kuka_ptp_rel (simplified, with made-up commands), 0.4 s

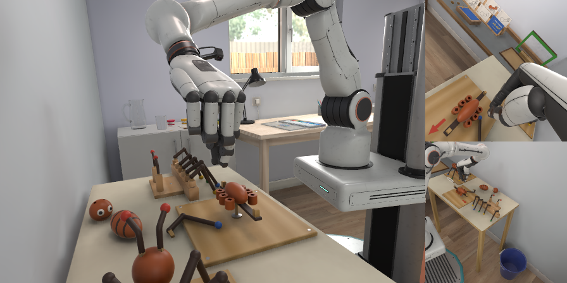R joints -19 20 89 10 94 -138, 514 293 862, 2 1 -100, -46 89 0, 0, tips 21 59 177, 23 76 179, 9 62 101, -14 57 90, -30 56 81. Torso joints 315. Base. Camera 582 763 992, -12 -97 -21, -99 13 -5

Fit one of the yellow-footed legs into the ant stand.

PTP_REL {A1 1.28, A2 -1.63, A3 1.28, A4 0.84, A5 -1.61, A6 3.03}
GRIP(4.5)
SET_thumb({thumb_x -1.0, thumb_y -17.3, thumb_z 0.3})
SET_index({index_x -2.8, index_y 18.0, index_z 1.3})
SET_middle({middle_x -0.6, middle_y 0.1, middle_z 5.2})
SET_ring({ring_x 0.1, ring_y -0.2, ring_z 2.0})
SET_little({little_x -0.5, little_y 0.0, little_z 2.3})
